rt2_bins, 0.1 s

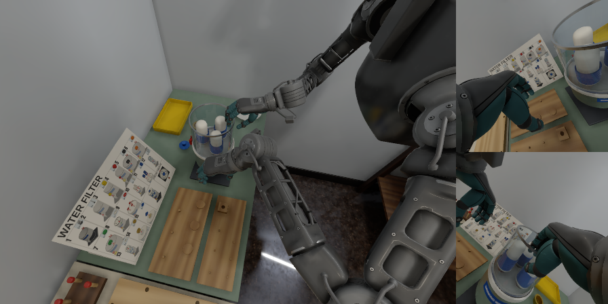R 426 15 1081, 45 10 -89, 86 22 46, 26, tips 15 26 125, 21 67 125, 4 67 125, -12 67 121. L 448 208 1034, 0 -1 -100, -100 -9 0, 60, tips 15 -9 125, 21 -84 125, 4 -84 125, -12 -85 122. Base. Camera 374 519 1638, 8 -56 -82, -98 -19 3

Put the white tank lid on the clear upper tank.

0 128 128 136 128 128 128 186 128 128 128 128 128 128 128 128 128 128 128 128 128 128 128 128 128 128 96 128 128 128 128 128 128 128 128 128 128 128 128 128 128 128
